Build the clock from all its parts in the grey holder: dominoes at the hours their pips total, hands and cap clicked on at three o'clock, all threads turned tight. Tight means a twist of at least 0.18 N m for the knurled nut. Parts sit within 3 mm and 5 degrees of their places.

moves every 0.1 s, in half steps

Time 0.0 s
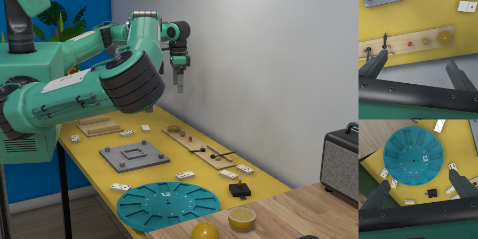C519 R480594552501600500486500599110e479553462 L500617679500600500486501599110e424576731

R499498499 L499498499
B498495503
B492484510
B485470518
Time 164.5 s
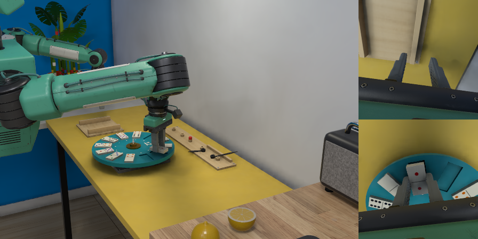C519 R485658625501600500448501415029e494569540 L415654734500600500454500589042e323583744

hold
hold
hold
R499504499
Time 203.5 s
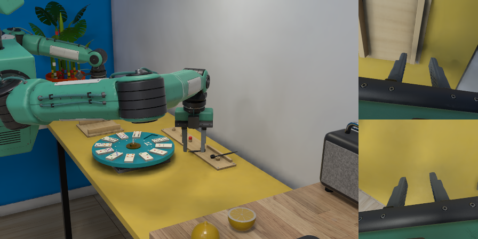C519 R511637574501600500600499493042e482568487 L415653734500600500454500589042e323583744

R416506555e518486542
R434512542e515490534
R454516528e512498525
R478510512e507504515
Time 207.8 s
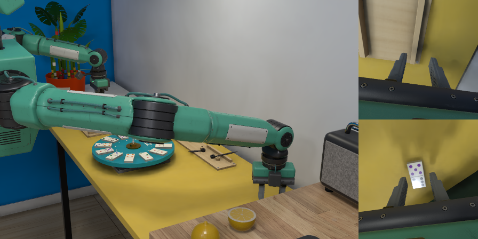C519 R566664535500600500600500493042e487584494 L415653734500600500454500589042e323583744

R482476510
R464452523
R448432534500498500500e485460478
R437422539e484458476
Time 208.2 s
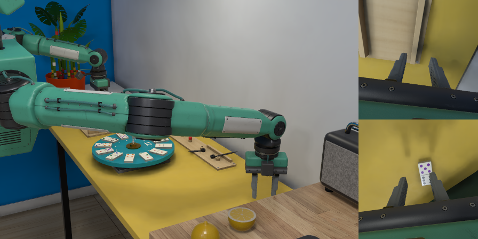C519 R560656540500600500600500493042e485579490 L415653734500600500454500589042e323583744

R433416544
R430420547
R423436551
R413452555
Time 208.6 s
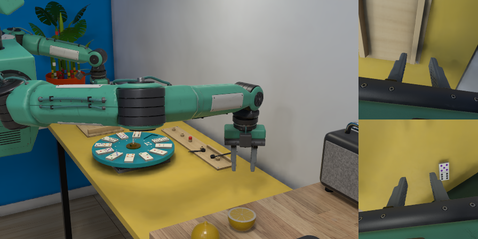C519 R545640550501600500600499494042e481572484 L415653734500600500454500589042e323583744

R406474560
R405488564
R404498566e504486513
R404498566
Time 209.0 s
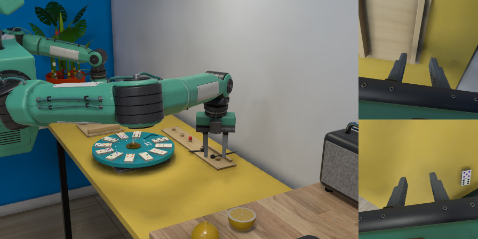C519 R526637563501600500600499494042e480570484 L415653734500600500454500589042e323583744

R402498564
R404500563
R408504561
R416506555e518486539
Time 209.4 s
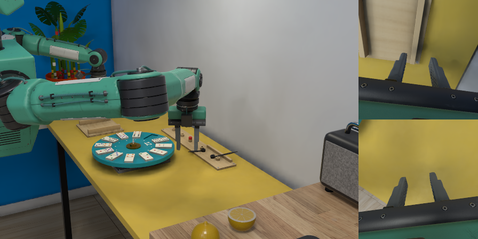C519 R508637576501600500600499494042e483568489 L415653734500600500454500589042e323584744

R434512542
R457516528
R478512512
R492502503
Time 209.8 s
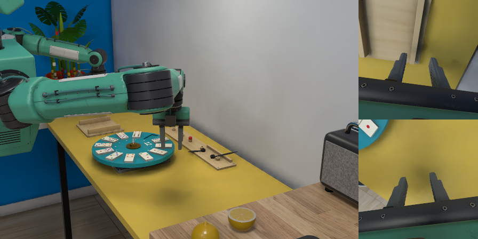C519 R496640584501600500600499494042e485566494 L415654734500600500454500589042e323583744

hold
hold
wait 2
R500498497
hold
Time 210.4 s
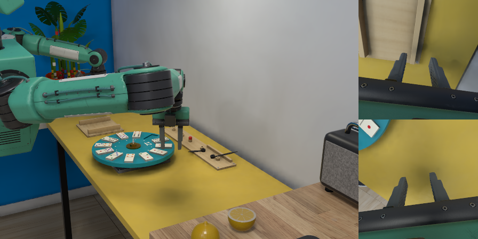C519 R496640584500600500600500494042e485566494 L415653734500600500454500589042e323583744

R500500497
hold
hold
hold
R521494484
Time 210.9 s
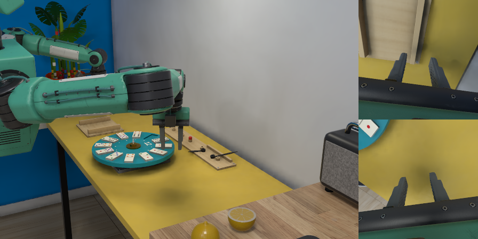C519 R496640584500600500600500494042e485566494 L415653734500600500454500589042e323583744

R545490468
R567492451
R584496439e485508469
R592498433e487508473
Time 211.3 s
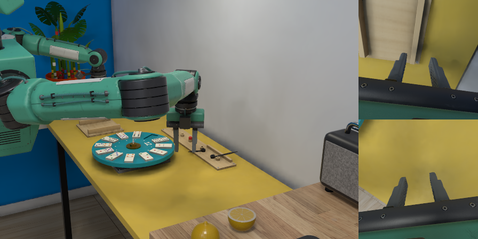C519 R510639575500600500600500494042e482568488 L415653734500600500454500589042e323583744

R592498436e491510480
R591500435e494510486
R591500435
R592500436
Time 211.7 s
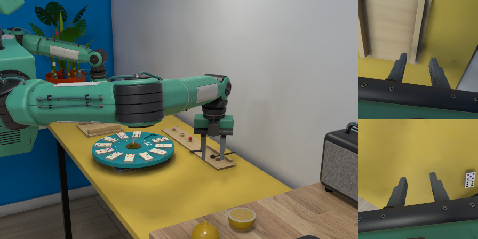C519 R529639561500600500600500494042e480570483 L415653734500600500454500589042e323583744

R591504437
R586522439
R582540443
R575558448e517522525
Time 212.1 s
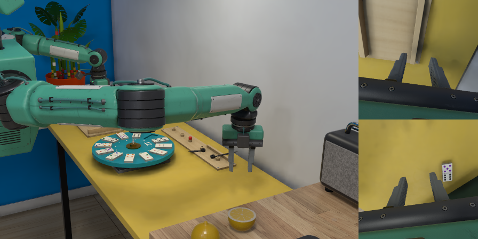C519 R548643548499600500600501494042e482574485 L415653734500600500454500589042e323583744

R568570452e520524531
R563574458e522532535
R557570461e522532538
R546556469e519530535
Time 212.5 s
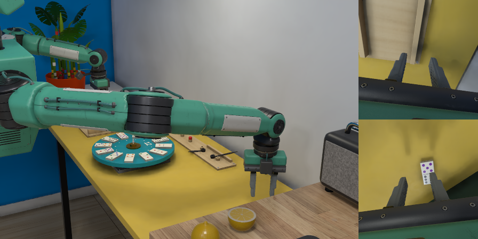C519 R562659538499600500600501494042e486580491 L415653734500600500454500589042e323583744

R531538480
R515518490
hold
hold
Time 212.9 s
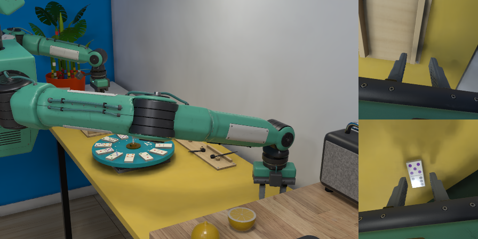C519 R567664535500600500600500494042e487583494 L415653734500600500454500589042e323583744

R497498500
hold
hold
R497498500
hold
R497498500
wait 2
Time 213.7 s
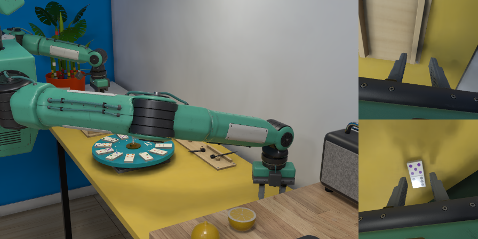C519 R566664535500600500600500494042e487583494 L415653734500600500454500589042e323583744

R482478510
R464454523
R448430534
R437420539
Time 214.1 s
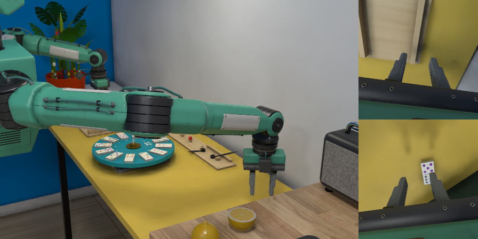C519 R558654541500600500600500494042e485579490 L415653734500600500454500589042e323583744

R433418544
R430422547
R422436552e490468490
R415452557
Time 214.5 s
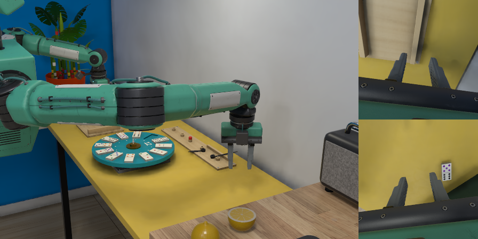C519 R543639551501600500600499494042e481572484 L415653734500600500454500589042e323583744

R408472561
R404490563
R402498564
R404498566
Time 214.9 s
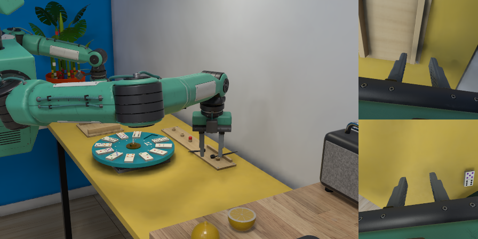C519 R523637565501600500600499494042e480570484 L415653734500600500454500589042e323583744

R404498566e512486525
R405500564e513482529
R408504561e516486535
R415508554e518490539
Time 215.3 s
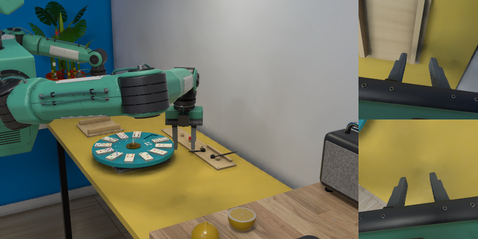C519 R504637579501600500600499494042e483567489 L415653734500600500454500589042e323583744

R434512542
R457514528
R476510513
hold
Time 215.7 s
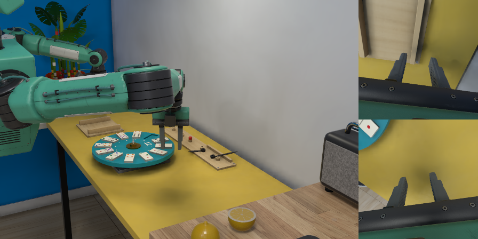C519 R496640584501600500600499494042e485566494 L415654734500600500454500589042e323583744

hold
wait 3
R501500499
hold
R500498497
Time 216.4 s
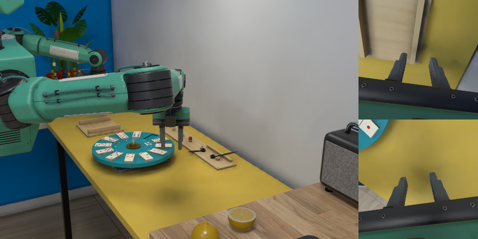C519 R496640584500600500600500494042e485566494 L415653734500600500454500589042e323583744

hold
hold
R520496485
R545492468
R568492449
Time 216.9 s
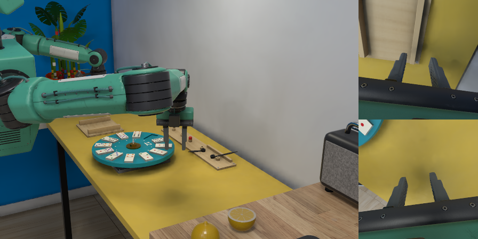C519 R501639581500600500600500494042e484567492 L415654734500600500454500589042e323583744

R584496439
R591498435e487508473
R592498436e490502482
R592498436
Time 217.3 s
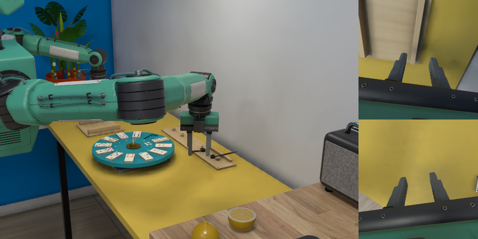C519 R520639568500600500600500494042e481569485 L415653734500600500454500589042e323583744

R591500435
R591502435
R589504436
R586520439
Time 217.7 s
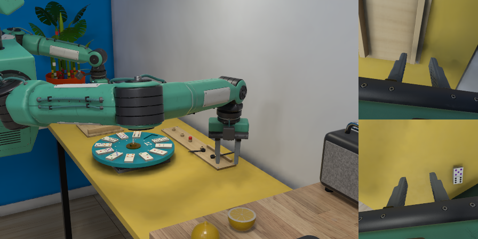C519 R539639554499600500600501494042e481572483 L415653734500600500454500589042e323583744

R582540443e515516520
R575558448e519522526
R568570452e520526531
R561574456
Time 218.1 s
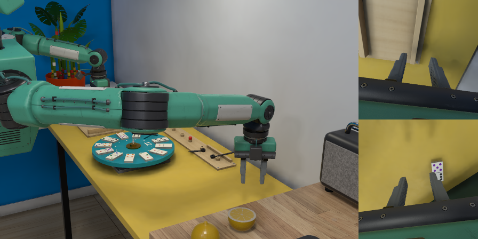C519 R556651542499600500600501494042e484576488 L415654734500600500454500589042e323583744

R557568461
R546556469
R531540480
R515520490
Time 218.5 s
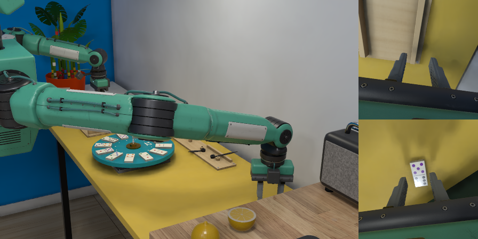C519 R566663536499600500600501494042e487582494 L415653734500600500454500589042e323583744

hold
hold
hold
hold
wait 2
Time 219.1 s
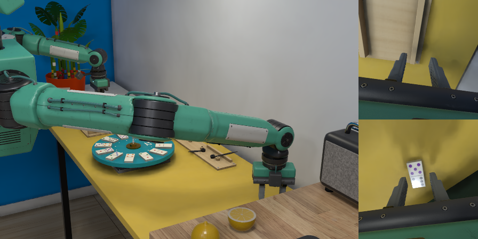C519 R566664535500600500600500494042e487583494 L415653734500600500454500589042e323583744

R497498500
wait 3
R482476510
R464454523
R448432534
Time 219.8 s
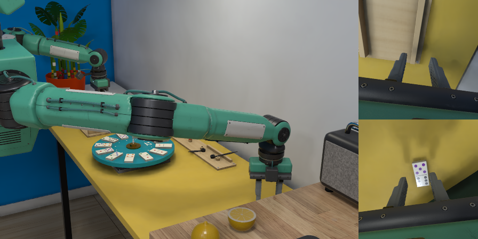C519 R563660538500600500600500494042e486581491 L415653734500600500454500589042e323583744

R437422539
R432416545e484460479
R429420548
R422434552
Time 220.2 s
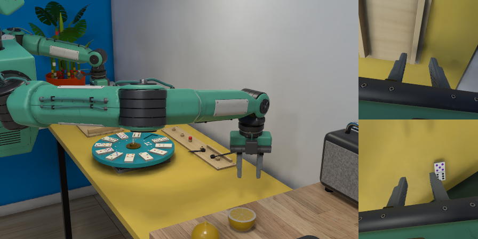C519 R550643547501600500600499494042e482573485 L415653734500600500454500589042e323584744

R415452557
R409472560
R405488564
R402498564e506488514
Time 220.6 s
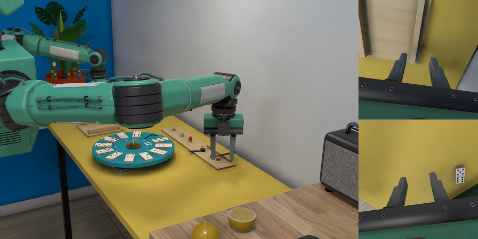C519 R531637560501600500600499494042e480570483 L415653734500600500454500589042e323584744

R402500564e509484520
R402500564
R405500564
R408502561
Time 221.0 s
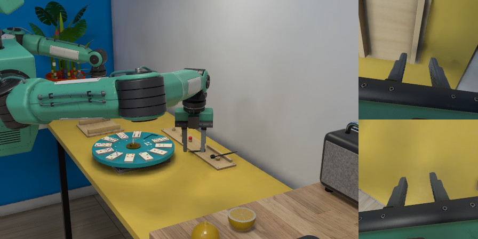C519 R511637574501600500600499494042e482567487 L415653734500600500454500589042e323583744

R416506555e516486538
R434512542
R455514529
R476510513
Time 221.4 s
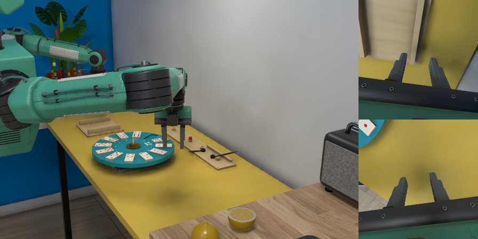C519 R497639584501600500600499494042e485566494 L415654734500600500454500589042e323583744

R492504503
hold
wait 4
R500500497
hold
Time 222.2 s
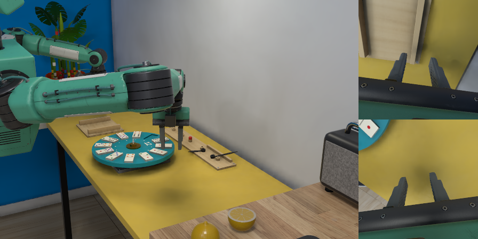C519 R496640584500600500600500494042e485566494 L415653734500600500454500589042e323583744

R500498497
hold
hold
R520496485
R545492468
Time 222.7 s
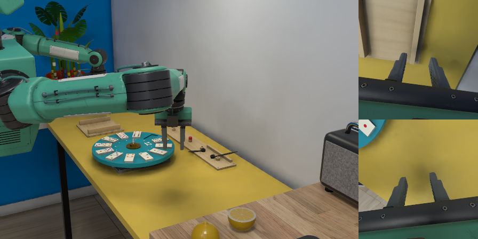C519 R499639582500600500600500494042e485566493 L415654734500600500454500589042e323583744

R568492449
R584496439
R591498435e488510475
R592498436e490506479
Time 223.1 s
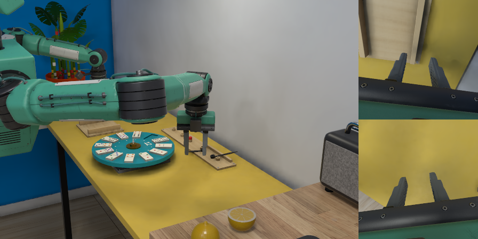C519 R517639570500600500600500494042e482569486 L415653734500600500454500589042e323583744

R592498436e493506485
R589500436
R591500435
R591504435
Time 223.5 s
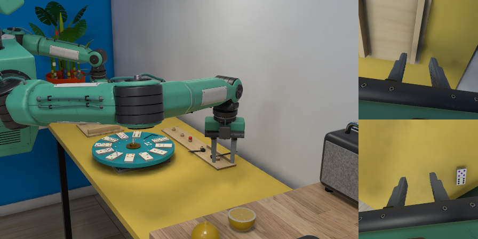C519 R537639556500600500600500494042e480571483 L415653734500600500454500589042e323583744

R586520439
R582540443
R575558448e517522525
R568570452e520526531
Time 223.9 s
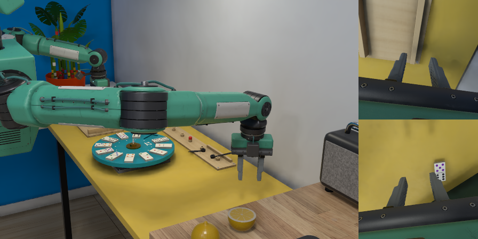C519 R554649544499600500600501494042e483575486 L415653734500600500454500589042e323583744

R563574458e522532535
R557570461e522534538
R546556469
R531538480
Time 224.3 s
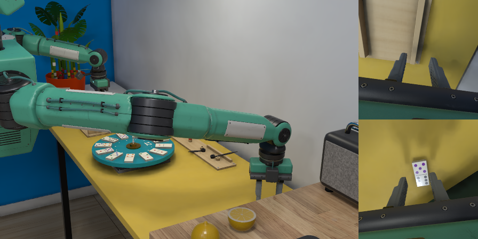C519 R565662536499600500600501494042e487581493 L415653734500600500454500589042e323584744

R515518490
hold
hold
hold
hold
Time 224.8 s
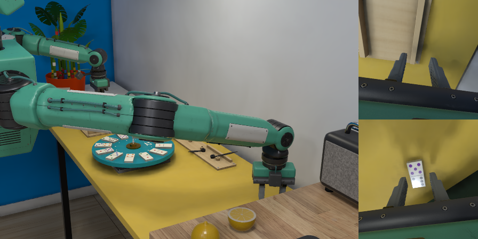C519 R566664535500600500600500494042e487583494 L415653734500600500454500589042e323584744

hold
hold
R497498500
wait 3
R482476510
R464454523
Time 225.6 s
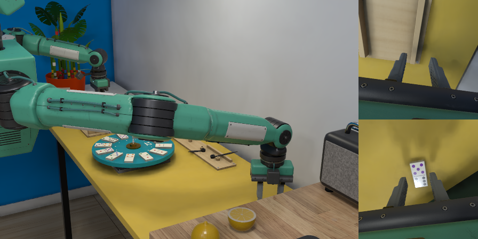C519 R564661537500600500600500494042e487582493 L415653734500600500454500589042e323584744

R448432534
R439422541
R433416544
R430420547e486464483
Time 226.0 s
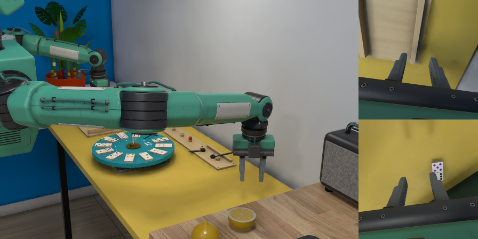C519 R551645546501600500600499494042e483575486 L415653734500600500454500589042e323584744

R422434552
R415452557
R408474561
R405490564
